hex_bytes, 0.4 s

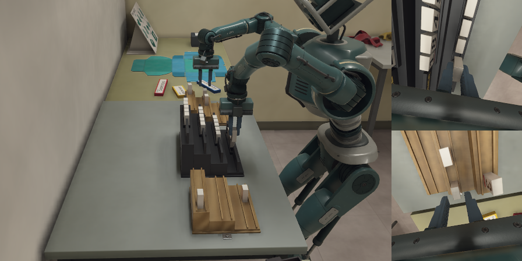R 52 643 1753, -1 100 0, -100 -1 -7, 30. L 147 658 1308, -1 100 0, 100 1 5, 15. Base. Camera 758, 1 45 89, 100 -2 0

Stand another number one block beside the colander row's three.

80F7EF97381D80181EBAA7FE8079D77DF81B7E4FFF800800800
